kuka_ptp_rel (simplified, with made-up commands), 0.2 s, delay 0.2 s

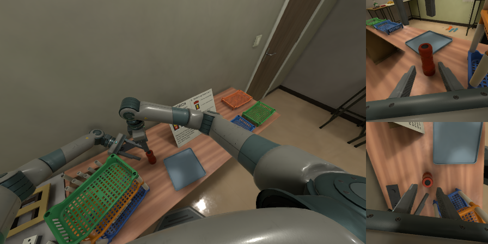R joints 59 3 -69 98 -120 110 171, 513 89 202, 0 0 -100, -100 -5 0, 52. L joints 51 40 -78 70 -48 72 -107, 536 143 87, -35 -81 -47, -92 40 0, 62. Torso joints 833. Base. Camera 132 -17 776, 64 -17 -75, -25 -97 0

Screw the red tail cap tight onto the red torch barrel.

R: PTP_REL {A1 0.22, A2 0.01, A3 0.03, A4 0.06, A5 0.26, A6 0.06, A7 0.12}
L: PTP_REL {A1 0.58, A2 0.65, A3 0.30, A4 0.67, A5 0.15, A6 0.52, A7 0.69}
